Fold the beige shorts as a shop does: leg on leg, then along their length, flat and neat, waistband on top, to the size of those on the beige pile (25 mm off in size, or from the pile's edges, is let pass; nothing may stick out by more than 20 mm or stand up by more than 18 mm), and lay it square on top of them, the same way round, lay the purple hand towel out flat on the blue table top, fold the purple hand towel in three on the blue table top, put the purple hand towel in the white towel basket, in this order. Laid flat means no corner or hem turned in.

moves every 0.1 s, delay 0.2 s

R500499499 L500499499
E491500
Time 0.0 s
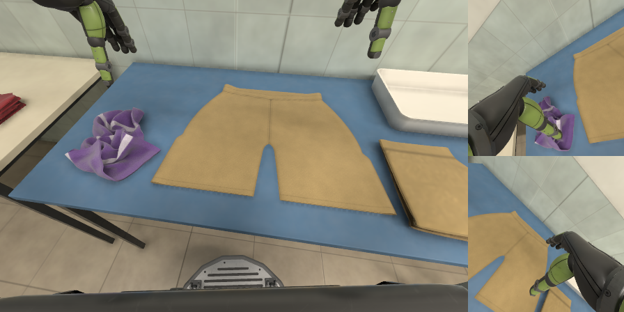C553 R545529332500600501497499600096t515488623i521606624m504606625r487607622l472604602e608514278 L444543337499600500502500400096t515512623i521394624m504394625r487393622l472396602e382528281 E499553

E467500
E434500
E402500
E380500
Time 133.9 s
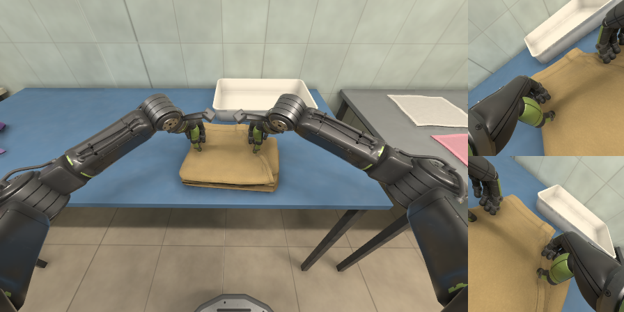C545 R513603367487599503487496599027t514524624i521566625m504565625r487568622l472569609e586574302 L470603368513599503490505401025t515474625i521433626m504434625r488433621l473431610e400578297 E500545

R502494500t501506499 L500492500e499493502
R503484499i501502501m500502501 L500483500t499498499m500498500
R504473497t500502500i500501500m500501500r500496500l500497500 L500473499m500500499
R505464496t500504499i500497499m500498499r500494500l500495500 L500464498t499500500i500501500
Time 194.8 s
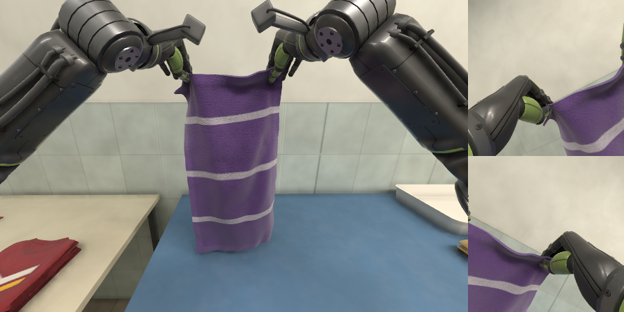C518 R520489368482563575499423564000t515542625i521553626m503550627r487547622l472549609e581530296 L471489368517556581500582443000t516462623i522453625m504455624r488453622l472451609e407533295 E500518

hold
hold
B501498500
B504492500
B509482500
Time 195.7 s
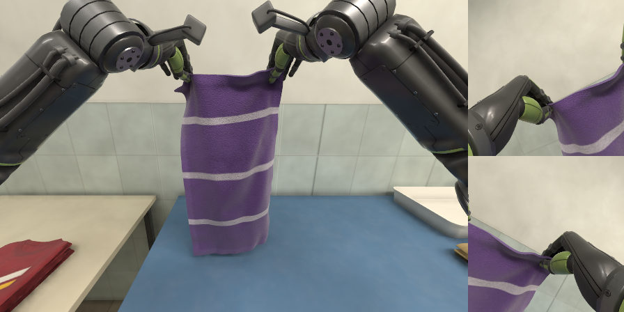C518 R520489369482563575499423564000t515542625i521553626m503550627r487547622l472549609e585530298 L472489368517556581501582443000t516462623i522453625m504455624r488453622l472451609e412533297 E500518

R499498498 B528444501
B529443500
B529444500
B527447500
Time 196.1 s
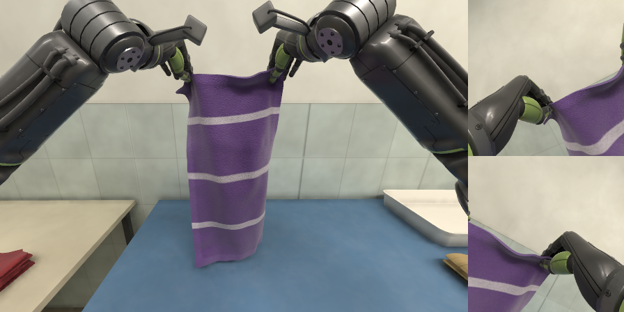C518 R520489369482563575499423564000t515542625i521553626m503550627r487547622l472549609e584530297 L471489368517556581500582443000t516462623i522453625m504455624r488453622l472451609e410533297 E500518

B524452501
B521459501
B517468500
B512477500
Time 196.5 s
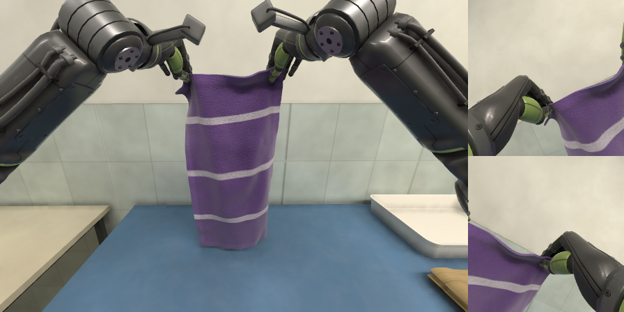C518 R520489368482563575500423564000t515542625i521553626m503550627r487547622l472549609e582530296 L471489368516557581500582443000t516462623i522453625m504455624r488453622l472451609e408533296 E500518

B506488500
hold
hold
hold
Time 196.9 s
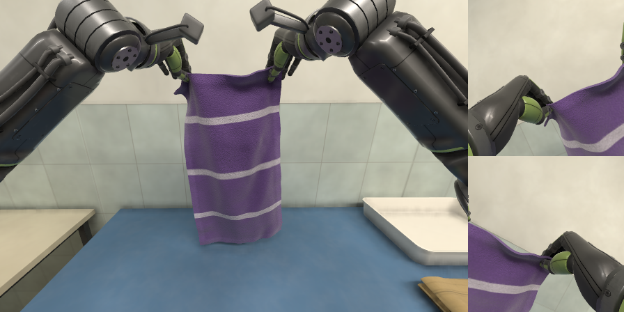C518 R519489368482563575500424564000t515542625i521553626m503550627r487547622l472549609e579530295 L471489367516557581500582443000t516462623i522453625m504455624r488453622l472451609e405533294 E500518

hold
hold
hold
hold
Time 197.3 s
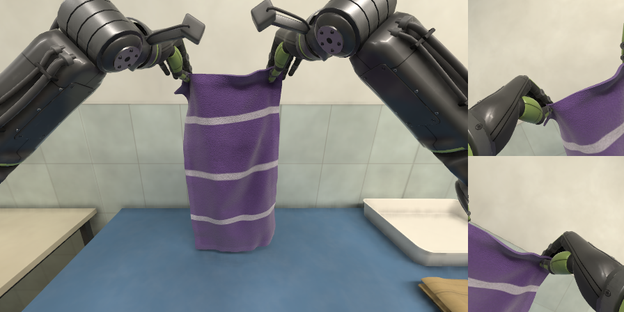C518 R520489368482563575499423564000t515542625i521553626m503550627r487547622l472549609e581530296 L471489368517556581501582443000t516462623i522453625m504455624r488453622l472451609e408533295 E500518

hold
hold
hold
E500505
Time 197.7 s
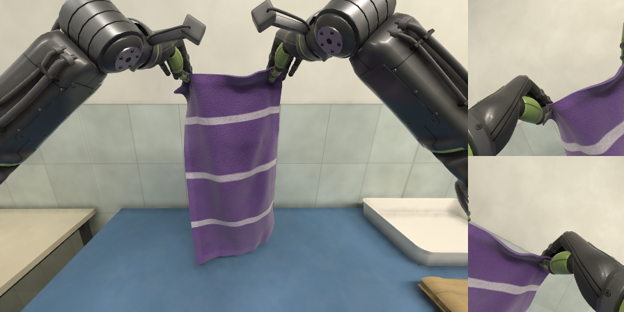C518 R520489368482563575499423564000t515542625i521553626m503550627r487547622l472549609e581530296 L471489368517556581500582443000t516462623i522453625m504455624r488453622l472451609e407533295 E500518

E500526
E500555
E500579
E500584
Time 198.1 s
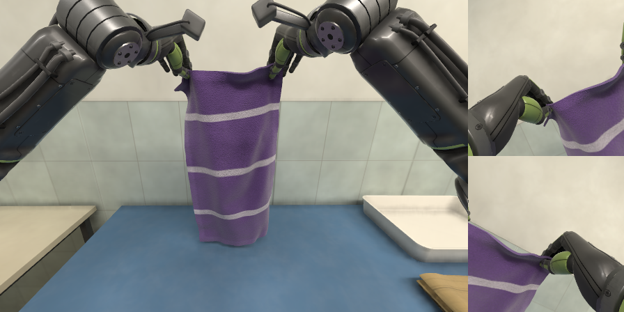C521 R520487368482563575499423564000t515542625i521553626m503550627r487547622l472549609e581529296 L471488368516556581500582443000t516462623i522453625m504455624r488453622l472451609e407531295 E500521

E500566
hold
hold
hold
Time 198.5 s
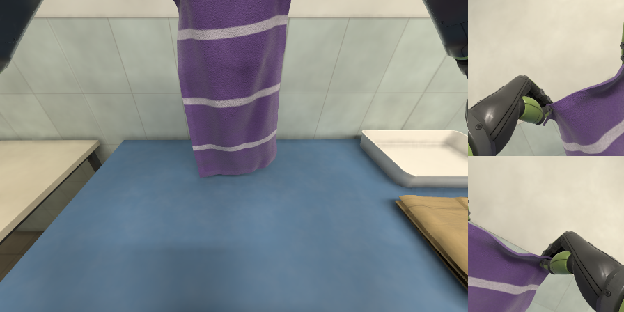C540 R519480370482563575499423564000t515542625i521553626m503550627r487547622l472549609e581521298 L471480370516556581501582443000t516462623i522453625m504455624r488453622l472451609e407524297 E500540

hold
hold
hold
hold
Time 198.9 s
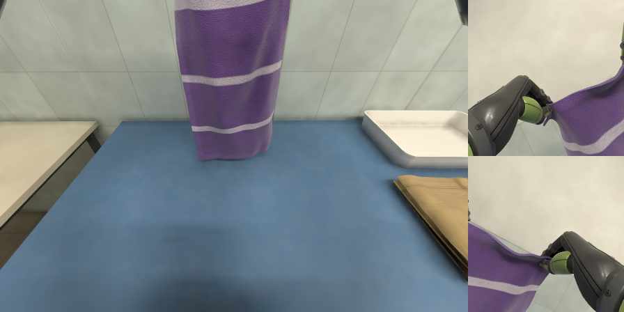C542 R519479371482563575499423564000t515542625i521553626m503550627r487547622l472549609e581520298 L471480370516556581501582443000t516462623i522453625m504455624r488453622l472451609e407523297 E500542

hold
R500499500 L500499500
R500498501 L500498501
R500498502501500500500 L500498503
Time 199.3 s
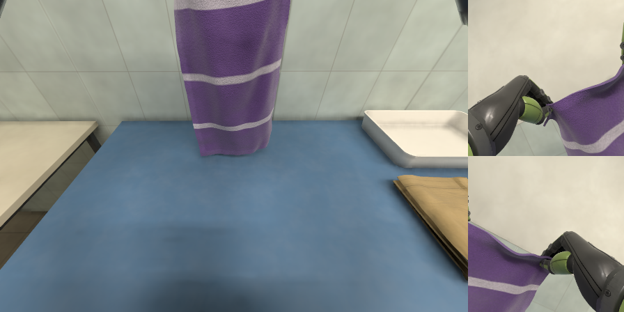C542 R519479371482563575499423564000t515542625i521553626m503550627r487547622l472549609e581520298 L471480370516556581501582443000t516462623i522453625m504455624r488453622l472451609e407523297 E500542

R501498503 L500498504501500500500
R501498505502500500500 L500497506
R500497506 L500497507502500500500
R500497508502500500500 L500497509
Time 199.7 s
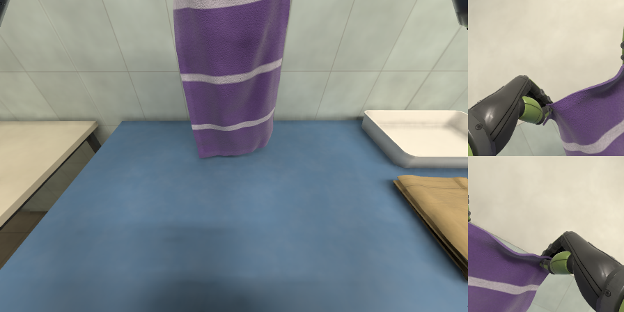C542 R519479372482562576499423563000t515542625i521553626m503550627r487547622l472549609e580521299 L471479372516556581501582443000t516462623i522453625m504455624r488453622l472451609e408523298 E500542

R501497510503501500500 L499497511502500500500
R501497512504501500500 L499496513
R500497513504500500500 L500497514502500500500
R500497514504500499500 L500497516503500500500
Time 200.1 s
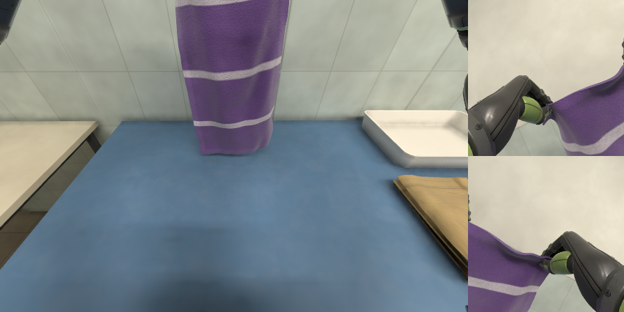C542 R520478377482560578500421561000t515542625i521553626m503550627r487547622l472549609e578522300 L470478377516554583500584445000t516462623i522453625m504455624r488453622l472451609e410524299 E500542

R501497516504500500500 L499497518503499500500
R501497518504501500500 L499497519503499500500
R500498519505501500500 L499498520503500500500
R500498518505500500500t506542475 L499499520503500500500
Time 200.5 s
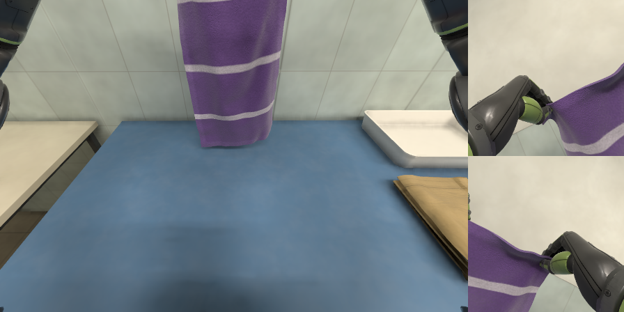C542 R520477385483555581500417556000t515542625i521553626m503550627r487547622l472549609e576523301 L470477385516551584501585448000t516462623i522453625m504455624r488453622l472451609e414525301 E500542

R501499519505500500500 L499499520504500500500
R501499519505501500500 L499498519504500500500e510499504
R500500520505501500500 L499499520504500500500e511498504
R500500520505500500500 L499499522504500500500
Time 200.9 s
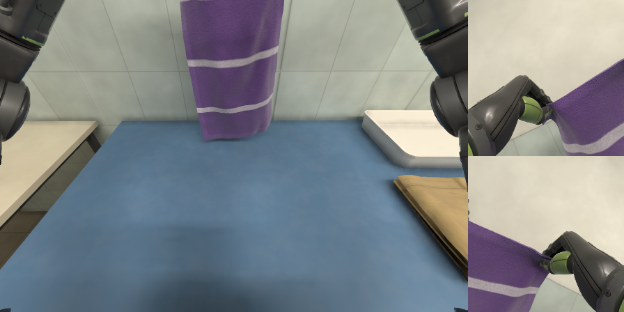C542 R520477394483550585500414550000t515542625i521553626m503550627r487547622l472549609e572525303 L470477395516548586500588452000t515462623i522453625m504455624r488453622l472451609e418525302 E500542

R500500522505500500500 L500501524504500500500
R501501525505500500500i498475487 L500502525504499500500
R500502525504500500500 L499504523504499500500
R500504522504500500500 L499505519505500500500
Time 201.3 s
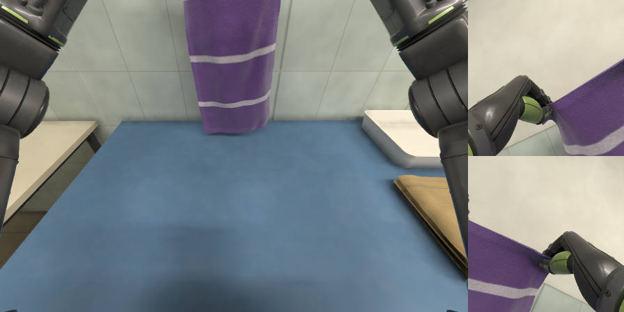C542 R520477404484544588500410544000t515542625i521553626m503550627r487547622l472549609e566526305 L470477406515543589500590456000t515462623i521453625m504455624r488453622l472451609e425525304 E500542

R500504517505500500500 L499506513504500500500
R501507510e495503502 L500508505
R501509502502500500500 L501510498
R501514494500500500500 L500516493500500500500
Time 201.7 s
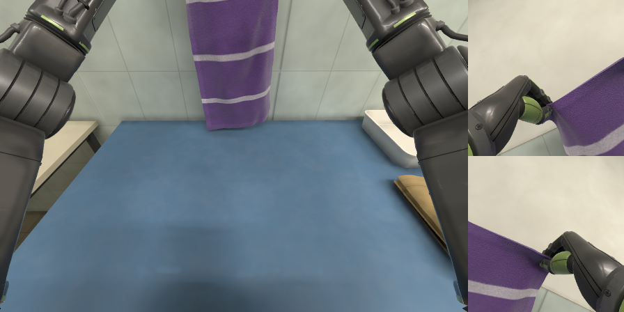C542 R520479414484539591499408539000t516542625i521553626m503550627r487547622l472549609e560526306 L469480414515539591500592461000t515462623i521453625m504455624r488453622l472451609e429528306 E500542

R500521490 L500521489499500500500
R500522488498500500500 L499522488498500500500
R500522488498500500500 L500520487498500500500
R501519486498500500500 L500518486498500500500e484511498
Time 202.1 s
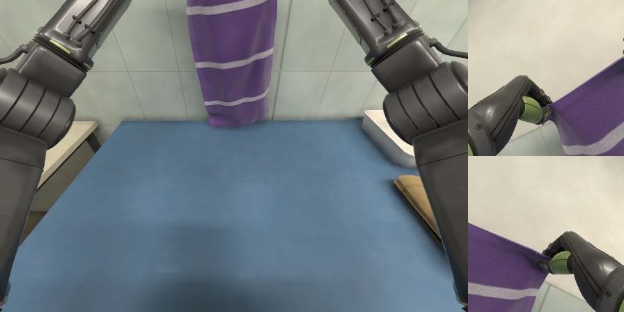C542 R520487412484539591499408540000t516542625i521553626m503550627r487547622l472549609e568534307 L470488411515539591500592460000t515462623i521453625m504455624r488453622l472451609e421535307 E500542

R501518484498500500500 L500516484498500500500
R500516483498500500500 L500516483498500500500
R500517483497500500500 L501516483498500500500
R500517483e514509497 L501516484498500500500
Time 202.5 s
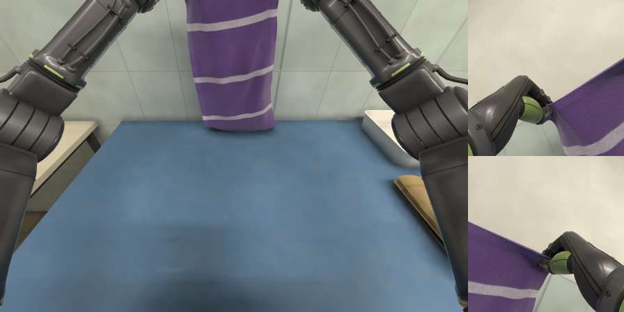C542 R520496406484542589500409542000t516542625i521553626m503550627r487547622l472549609e575541307 L469496405515542589501590457000t515462623i522453625m504455624r488453622l472451609e414541306 E500542

R500516483498500500500 L500515484498500500500
R501516485498500500500 L500515485498501500500
R500515486498500500500 L500514486498501500500
R500514487498500500500 L501513487498500500500
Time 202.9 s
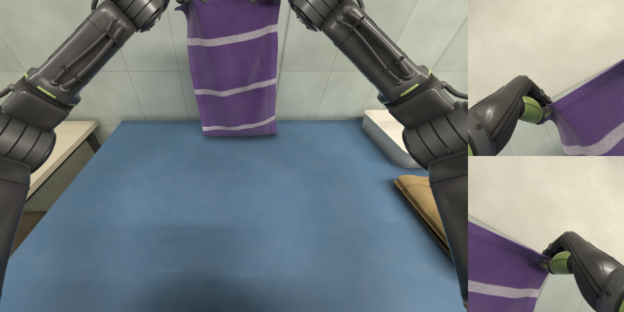C542 R520504399484545588500411545000t516542625i521553626m503550627r487547622l472549609e581545306 L469504399515545588500589455000t515462623i522453625m504455624r488453622l472451609e409546304 E500542

R500512488498500500500 L500511488
R500510489 L501510489499500500500
R500509489499500500500 L500509490499500500500
R501508491499500500500 L500508491499500500500
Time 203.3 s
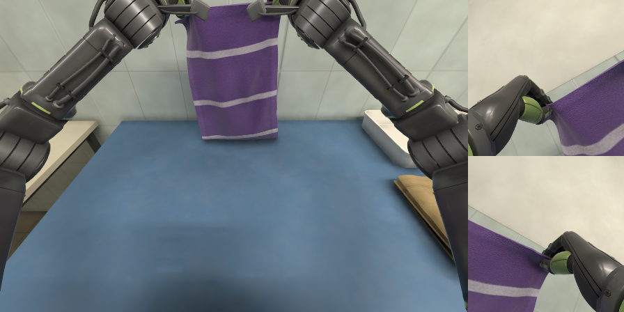C542 R520510394484547587500412548000t516542625i521553626m503550627r487547622l472549609e584549305 L470510394515547587500588453000t515462623i522453625m504455624r488453622l472451609e405549303 E500542

R500508492499500500500 L501508491499500500500e496501498
R500507493499500500500 L501506493499500500500
R500505493 L500504494499500500500
R500503495499500500500 L500503495
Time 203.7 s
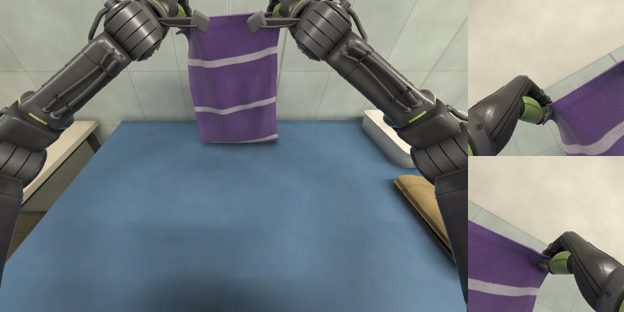C542 R520514391484548586500413549000t516542625i521553626m503550627r487547622l472549609e586551304 L470514390515548586501587451000t515462623i522453625m504455624r488453622l472451609e403551302 E500542

R500503496 L500503495
R500502496 L500502496499500500500
R500501497 L500501497
hold
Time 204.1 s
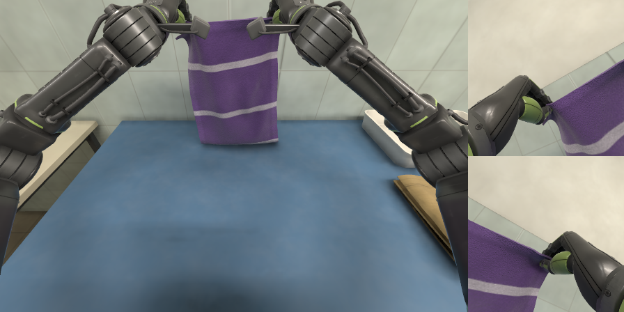C542 R520516389484549586500413550000t516542625i521553626m503550627r487547622l472549609e587552303 L470516388515549586501587450000t515462623i522453625m504455624r488453622l472451609e402551301 E500542

hold
hold
hold
hold
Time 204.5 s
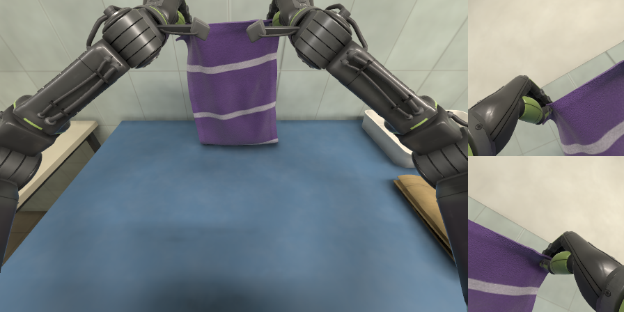C542 R520517389484549586500413550000t516542625i521553626m503550627r487547622l472549609e587553303 L470517388515550586501586450000t515462623i522453625m504455624r488453622l472451609e402551301 E500542

hold
hold
hold
hold
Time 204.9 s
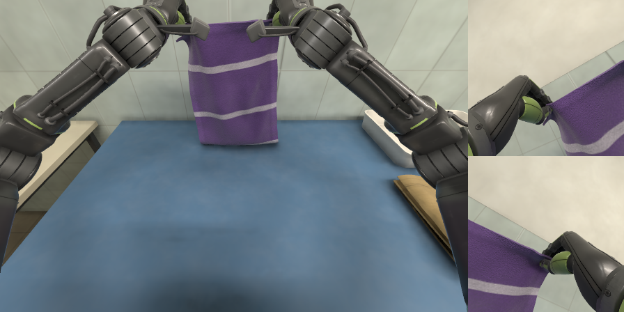C542 R520517389484549586500413550000t516542625i521553626m503550627r487547622l472549609e587553303 L470517388515550585501586450000t515462623i522453625m504455624r488453622l472451609e402551301 E500542

hold
R501501497 L501500497
R501503496499500500500 L501502496
R500505493e504499498 L500506494
R500508490499500500500 L500509491499500500500
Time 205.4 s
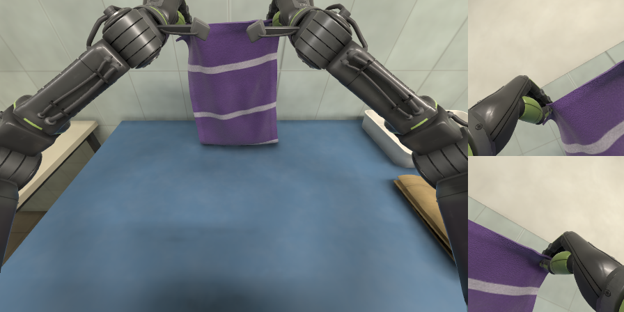C542 R520517388484549586500413550000t516542625i521553626m503550627r487547622l472549609e588553303 L470517388515550585501586450000t515462623i522453625m504455624r488453622l472451609e402552301 E500542

R500512488499500500500 L500512487498500500500
R501517486498500500500 L500515485498500500500
R500520482497500500500 L501520483498500500500
R500522480497500500500 L500523480497500500500
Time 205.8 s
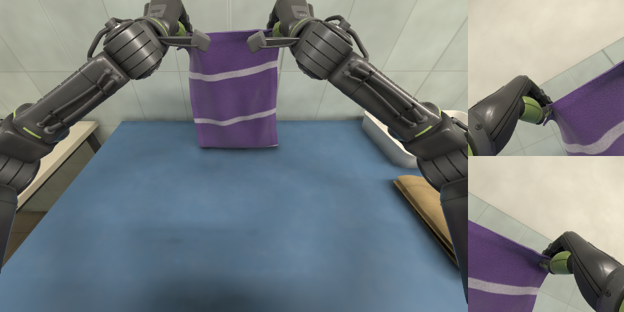C542 R520523384484551585500414552000t516542625i521553626m503550627r487547622l472549609e591556302 L470523384515551585501586448000t515462623i522453625m504455624r488453622l472451609e399555300 E500542

R500524480497500500500 L501524479497500500500
R500524480497500500500 L501523479497500500500e491508493
R501524480497500500500 L501524480497500500500
R501524479497500500500e511509492 L500524480497500500500
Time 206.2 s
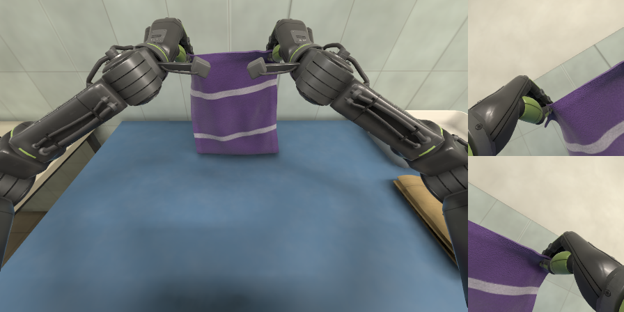C542 R520533376484554582500417555000t516542625i521553626m503550627r487547622l472549609e594561299 L470533375515554583501583445000t516462623i522452625m504455624r488453622l472451609e395560297 E500542

R500525480497500499500 L500524480497500500500
R500525480497500499500 L500525480497500500500
R500525480497500500500 L501525480497500500500
R500524480497500500500 L501525480497500500500
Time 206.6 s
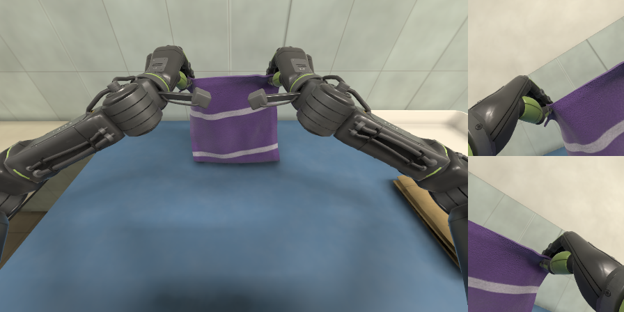C542 R520545367484558580500419559000t516542625i521553626m503550627r487547622l472549609e598566296 L470545367515558580501581441000t516462623i522452625m504455624r488453622l472451609e392565294 E500542

R500524480497500500500 L501524480497500500500e494509493
R500525480497500500500 L501525480e493510492
R500525480498500500500 L500525481498500500500e495511492
R500525481498500500500 L500525481497500501500
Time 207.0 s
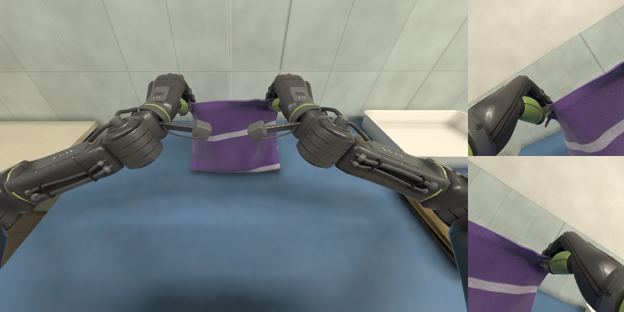C542 R520556359484561577500422562000t516542625i521553626m503550627r487547622l472549609e600572293 L470556358515561578501579438000t516462623i522452625m504455624r488453622l472451609e389570290 E500542

R500523482497500500500 L501523482497500500500
R501521483497500500500e505508493 L501522483497500500500
R501518486498500500500e504506494 L500518486
R500516488498500500500 L500515488498500500500
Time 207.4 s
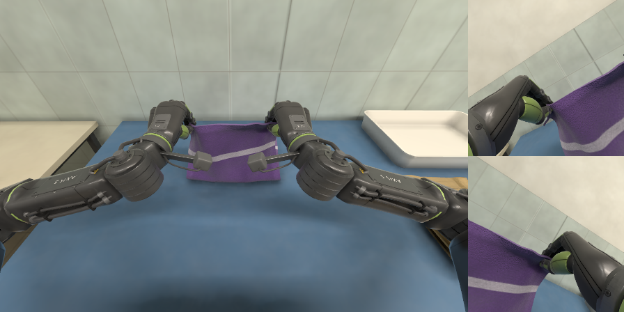C542 R520567351484564575500424565000t516542625i521553626m503550627r487547622l472549609e602577289 L470568351515564575501576435000t516462623i522452625m504455624r488453622l472451609e388576287 E500542

R500512490 L500512490
R500509492499500500500 L500509492
R500506495 L501505494499500500500
R500503496 L501503496
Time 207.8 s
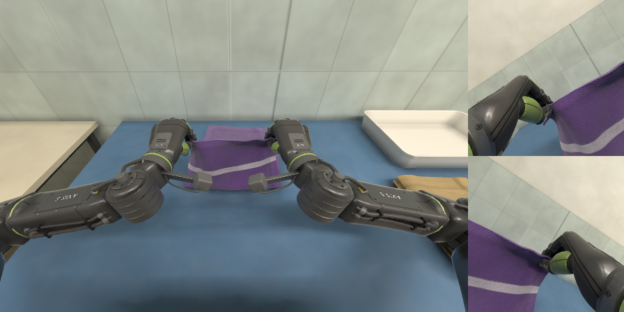C542 R521574346484565574500425566000t516542625i521553626m503550627r487547622l472549609e603580288 L470574346515565574501575434000t516462623i522452625m504455624r488453622l472451609e387579285 E500542

L500501498
hold
R500499499
hold
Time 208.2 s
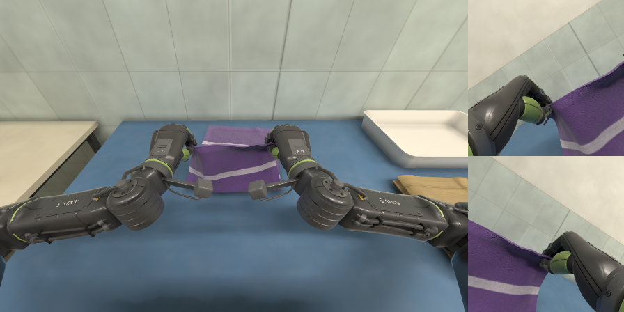C542 R520576345484566574500425567000t516542625i521553626m503550627r487547622l472549609e603581287 L470576345515566573501574433000t516462623i522452625m504455624r488453622l472451609e387580285 E500542

hold
hold
hold
hold
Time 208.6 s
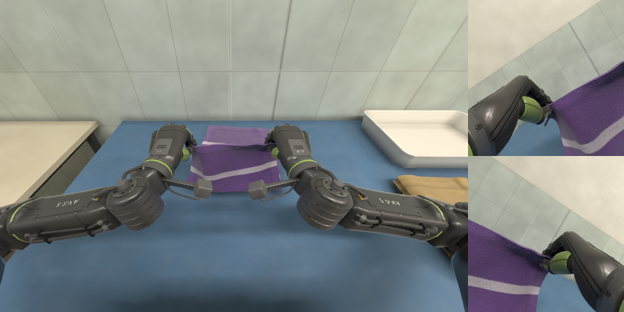C542 R521576345484566574500425567000t516542625i521553626m503550627r487547622l472549609e603581287 L470576345515566573501574433000t516462623i522452625m504455624r488453622l472451609e387579285 E500542

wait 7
B496500500
B485500500
B471500501
B458500501
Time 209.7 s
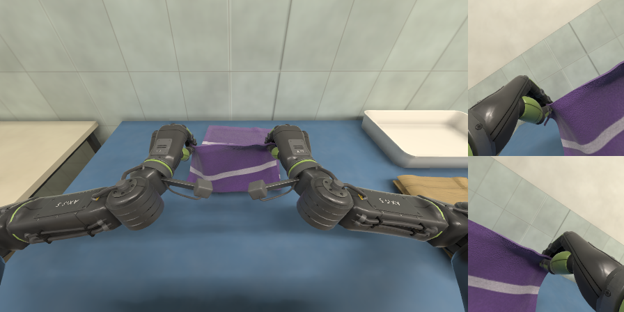C542 R520576345484566573500426567000t516542625i521553626m503550627r487547622l472549609e603581285 L470576345515566573501574433000t516462623i522452625m504455624r488453622l472451609e387579283 E500542

B448500501
B442500501
B441500501
B444500501
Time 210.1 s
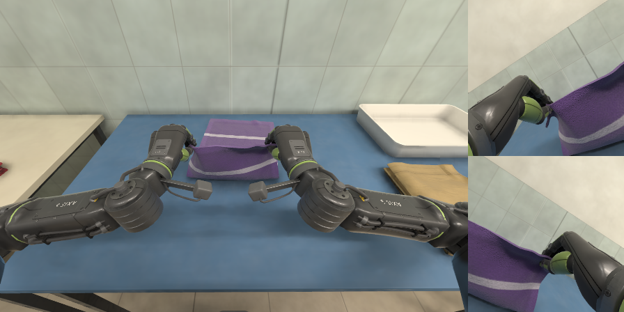C542 R520575344484566574500425566000t516542625i521553626m503550627r487547622l472549609e603581283 L470575344515566574501574433000t516462623i522452625m504455624r488453622l472451609e387579281 E500542

B451500501
B460500501
B472500500
B487500500
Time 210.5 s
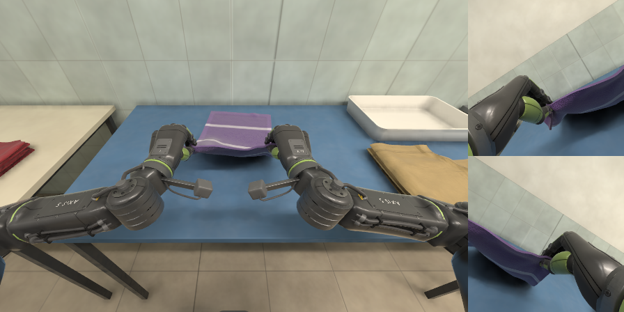C542 R521575346484566574500425566000t516542625i521553626m503550627r487547622l472549609e603581286 L470575345515566574501574433000t516462623i522452625m504455624r488453622l472451609e387580284 E500542

hold
hold
hold
hold
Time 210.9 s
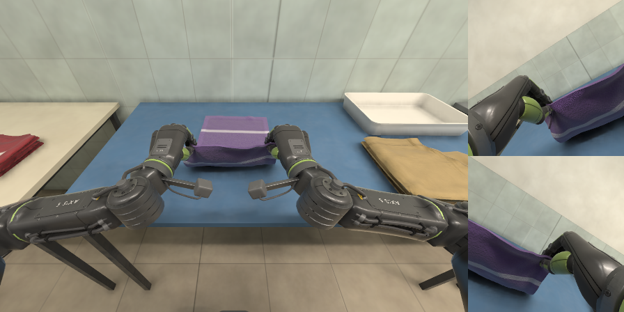C542 R521576346484566574500425567000t516542625i521553626m503550627r487547622l472549609e603581288 L470576345515566573501574433000t516462623i522452625m504455624r488453622l472451609e387580286 E500542

hold
hold
hold
hold
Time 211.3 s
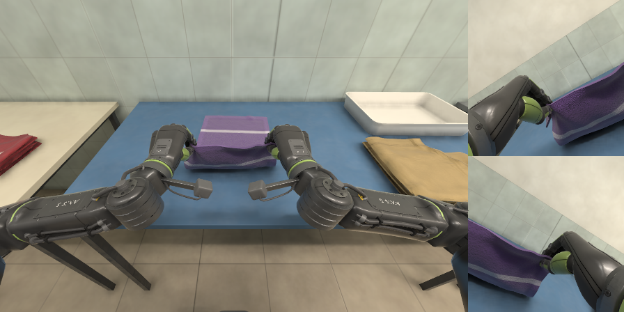C542 R520576345484566574500425567000t516542625i521553626m503550627r487547622l472549609e603581287 L470576345515566573501574433000t516462623i522452625m504455624r488453622l472451609e387580285 E500542

hold
hold
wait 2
R500500498 L500500498
R500501498 L500501498
